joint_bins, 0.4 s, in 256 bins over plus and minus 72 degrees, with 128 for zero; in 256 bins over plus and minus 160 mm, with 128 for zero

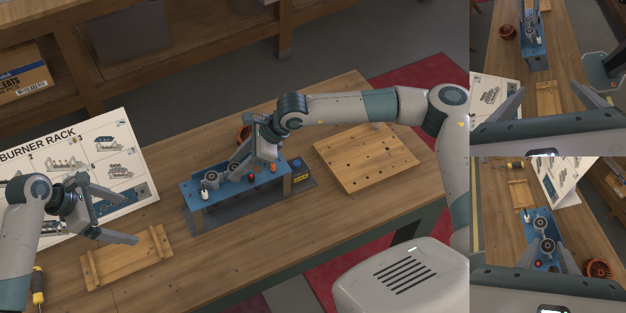R joints 91 33 -92 100 -91 54 2, 676 -11 165, 24 52 -82, 91 -42 0, 47. L joints 72 55 -56 89 108 -90 125, 633 297 196, 0 -56 -83, -100 0 0, 120. Torso joints 662. Base. Camera -32 235 1162, 58 -21 -78, -41 -91 -6

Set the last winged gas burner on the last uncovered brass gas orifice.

130 129 129 129 131 130 128 93 128 128 128 128 128 128 128 239 128 128 128 128
